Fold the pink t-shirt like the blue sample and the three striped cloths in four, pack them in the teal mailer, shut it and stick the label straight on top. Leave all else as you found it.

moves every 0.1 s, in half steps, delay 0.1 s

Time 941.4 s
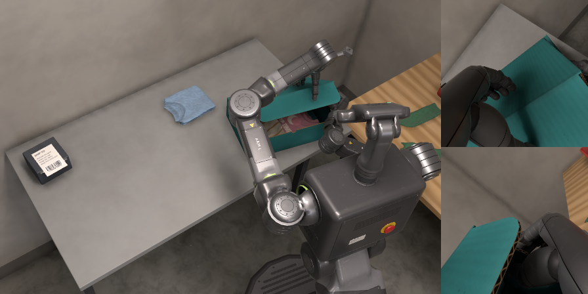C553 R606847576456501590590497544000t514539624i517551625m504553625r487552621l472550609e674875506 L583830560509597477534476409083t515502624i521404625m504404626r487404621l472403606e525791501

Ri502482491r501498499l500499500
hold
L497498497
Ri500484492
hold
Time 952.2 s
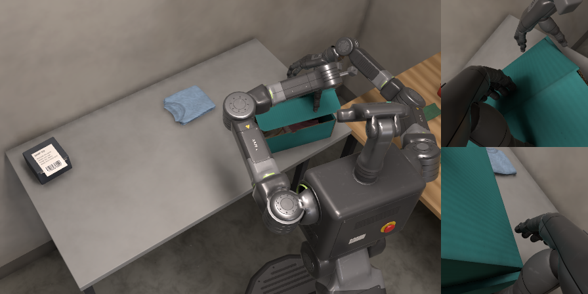C553 R590869604487599489404490525096t515488623i521606624m504606625r487607621l472603603e666831544 L585837555503600493535492407083t515502624i522404625m504404625r487404621l472403606e521793500

R495514485
R496508490500498500500
Lm500502500
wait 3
L499500497502500501500
L500502496504500502500
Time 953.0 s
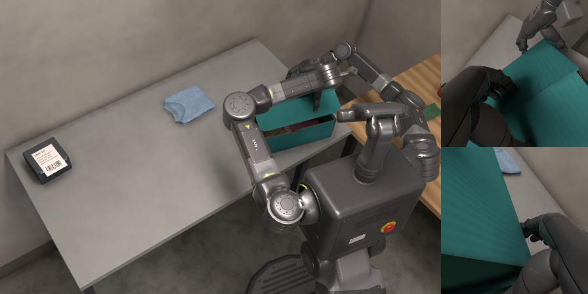C553 R590871602487598489404490524096t515488623i521606624m504606625r487607621l472603603e667832544 L585837555503600493535492407083t515502624i522404625m504405625r487404621l472403606e521793500

L500504496506500502500
L500506496507500503500m500501500
L499508497509500504500
L499510497509500504500
Ri501499500 L498510499511500505500m500499500
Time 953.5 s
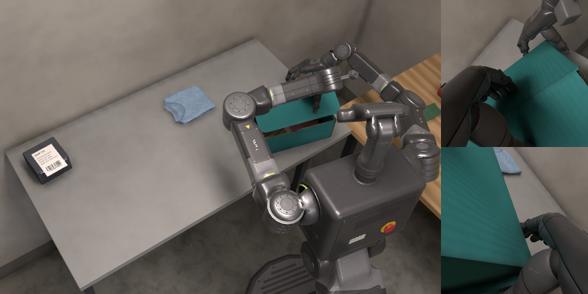C553 R590871602487598489404490524096t515488623i521606624m504606625r487607621l472603603e667832544 L585839555501600498535498406083t515503624i522404625m504406625r487404621l472403606e521794500

L497510501511500505500
L497510501511500505500t501499500
L496510500512500503500
L495512502512500503500m500499500
Ri500501500 L496512505511500505500
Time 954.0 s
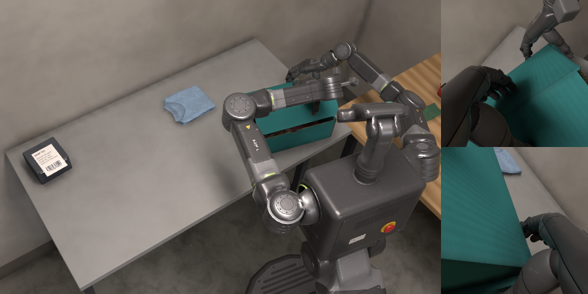C553 R590871602487598489403490524096t515488623i522605624m504606625r487607621l472603603e666832544 L585841556497600508535508407084t515504624i522404625m504405625r487404621l472403606e520795500

L495512507511498505500t500497501
L496512509511500505500e504500502
L494512510509500504500t500495501
Ri500499500 L493512512507500503500
L493512512t500493501
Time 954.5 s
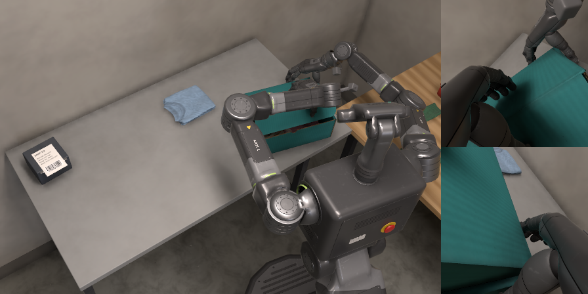C553 R589871602487598489404490524096t515488623i521606624m504606625r487607621l472603603e666832544 L584845559494599516535517408086t515505624i522404625m504404625r487404621l472403606e521796500

Ri500499500 L492512514504500502500
Ri500498500 L492510514t501492501
Ri500497501 L491508511
Ri501496501 L493506508t501492501
Ri501494502 L493504506t501491501
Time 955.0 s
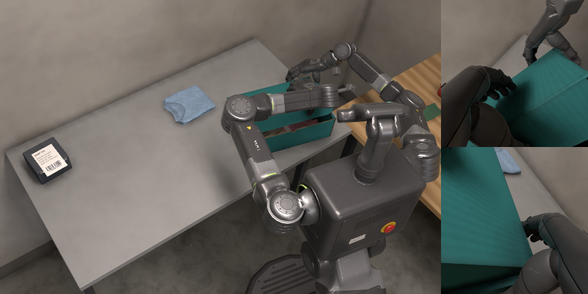C553 R589871602487598489404490524096t515488623i520605624m504606625r487607621l472603603e666832544 L583847562494598516535518408086t515505624i522404625m504404625r487404621l472403606e521797500

Ri501493502
Ri502492503 L497500503t500491502
Ri502492503 Lt500491502
Ri502491502
Ri502491502 Lt500490501
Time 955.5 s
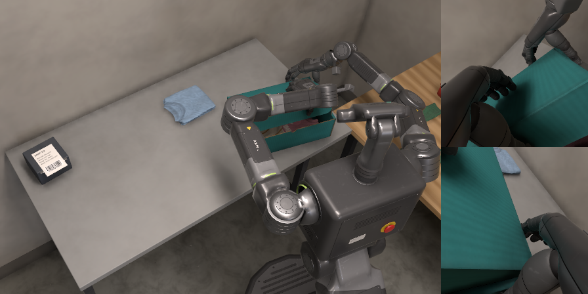C553 R589871603487598489404490525096t515488623i520601626m504606625r487607621l472603603e666832544 L582848562494598516535518408085t515504624i522404625m504404625r487404621l472403606e521798500

hold
hold
Rt501501500
Ri502494501
hold
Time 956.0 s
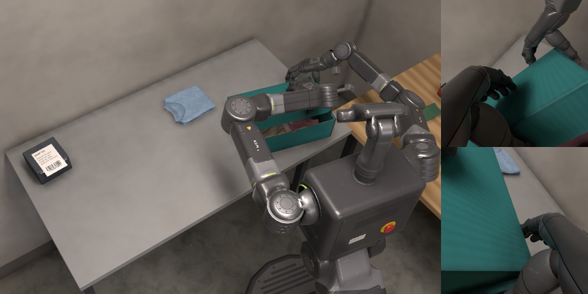C553 R589871603487598489404490525096t515488623i520597626m504606625r487607621l472603603e666832544 L582848562494598516535518408083t515502624i522404625m504404625r487404621l472403606e521798500

Ri503494501
Rt500499500i503494502
hold
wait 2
Rt500501501i501494501
Ri501495501
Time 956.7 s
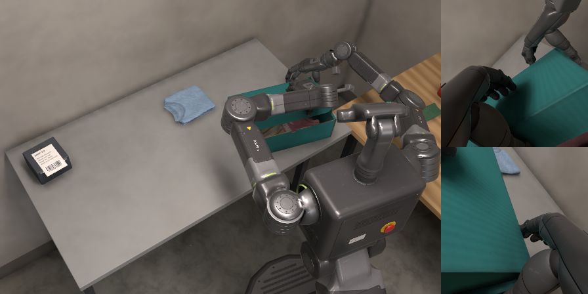C553 R589871603486598489404490525096t515486622i521597627m504606625r487607621l472603603e666832544 L582848562493598517535518408083t515502624i522404625m504404625r487404621l472403606e521798500

Rt500503501i501496501
hold
Ri501496501 L496500500504498502500
Rt500504502 L496502498
L497506497506500500500
Rt500504501i502496501 L498510495508500501500
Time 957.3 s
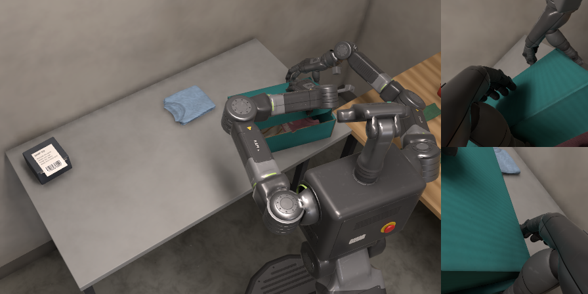C553 R590871603487598489404490525096t515486622i521599626m504606625r487607621l472603603e666832544 L583848562493598518535520408082t515501624i522404625m504404625r487404621l472403606e521798500

Rt500505502 L499512493511500505500t501493501
Rt501506502 L501514492511500505500t501494501
Ri501496501 L501516492511500505500
L500518494511500505500
L500518494513498505500t501495501
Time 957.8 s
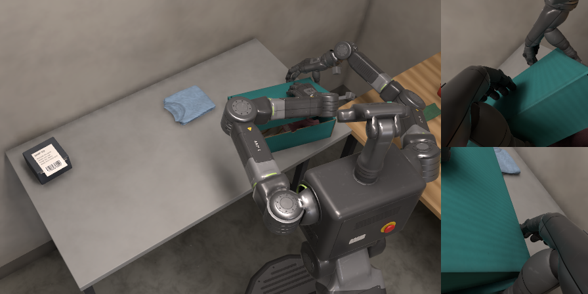C553 R589871603487598489404490525096t515490624i521599626m504606625r487607621l472603603e666832544 L583851561490596525534527410082t515501625i522404625m504404625r487404621l472403606e521800501

L500516494514498503500i499500501e507506503
Rt500500501 L499516493512500503500t501495501
Rt500499500 L499514493511500505500
Rt500499500 L498514495509500504500
Ri501497500 L500510496507500503500
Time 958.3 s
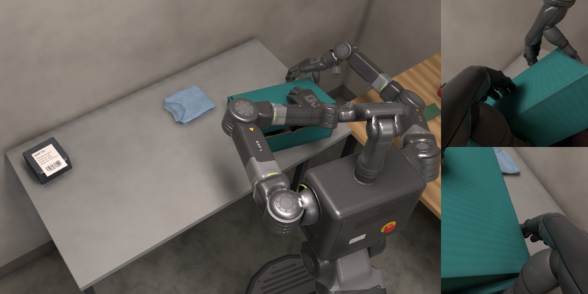C553 R589871603487598489404490525096t515488623i521599626m504606625r487607621l472603603e666832544 L583855560487593535533537413083t515502625i521404626m504404625r487404621l472403606e523802501

L499506497t500496501i500501500m500501501
hold
Ri501497501 L498502499502498501500t500497500i501500500r501502500l500501501
Rt501501500i501495502 Lt500493501i500502501m500502500r500505500l500504502
L496500498t501486501i500506501m500503500
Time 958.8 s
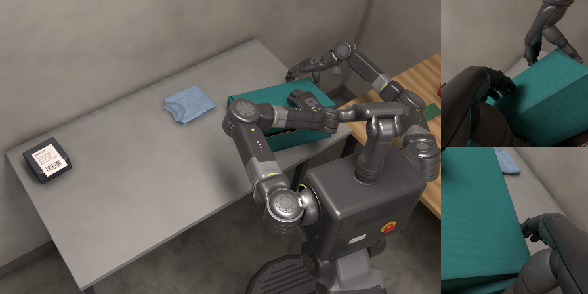C553 R590871603487598489404490525096t515488623i521598626m504606625r487607621l472603603e666832544 L583856560486592537533539414084t515503625i521404626m504404626r487405621l472404607e523803501

Rt501500500i501496501 Lt501488501i500505500
Lt501493501i500502500m500501500
Ri501498500 Lt501496501m500502500
Lm500501500
Lt501494500i499503500m500502499r500502500l500501500
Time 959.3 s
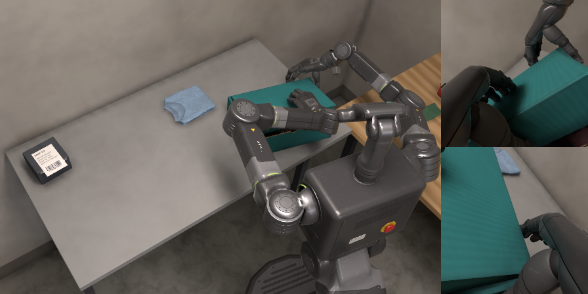C553 R589871603487598489404490525096t515488623i521597626m504606625r487607621l472603603e666832544 L583856560486592537533540414081t515500625i521405626m504405625r487408621l472407608e523803501

Ri501498501 Lm500502500
Ri501497501
Rt500501500i501497501
hold
Lt501496501i500501501m500501500
Lt500497501
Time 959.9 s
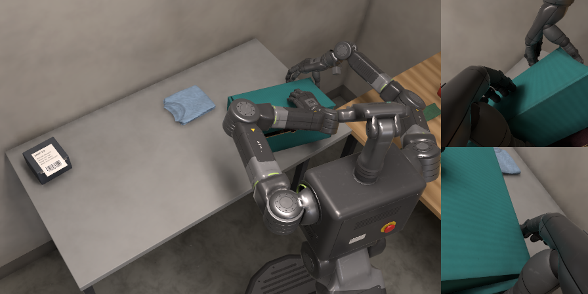C553 R589871603487598489404490525096t515489623i521598626m504606625r487607621l472603603e666832544 L583856560486592537533540414081t515501624i521405626m504405625r487409621l472408608e523803501

Ri501498500 Lt500498500i501500500
Rt500499500 Li500500499
Lt501492501i500501500
Ri501498501 Lt501493501
Ri501497501 Lt501494501
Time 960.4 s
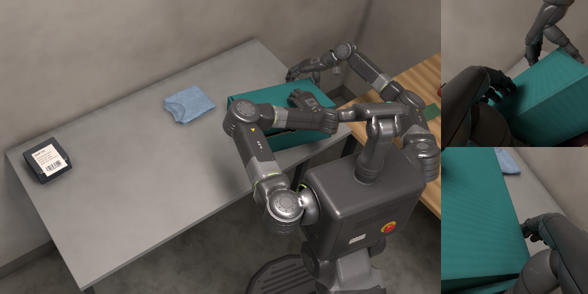C553 R589871602487598489404490525096t515487623i521598626m504606625r487607621l472603603e666832544 L583856560486592537533540414083t515503624i521405626m504405625r487409621l472408608e523803501

Ri501498501 Lt501496501i500501500
hold
Lt500497501i499500500
Lm499500500
Rt500501500i501497500
Lt501491501i500502500m500501500
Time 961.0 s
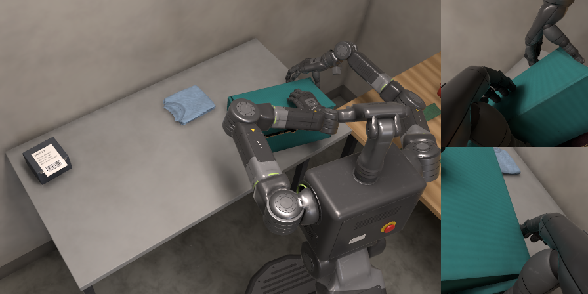C553 R589871603486598489404490525096t515487623i521598626m504606625r487607621l472603603e666832544 L583856560486592537533539414085t515505624i520405626m504405625r487409621l472408608e523803501

Rt500501500i501499500 Lt501488501i500503500
Ri501499501
Ri501498501 Lt500492501
Lm500502500
Ri501497500 Lt500496500i500501500m500501500
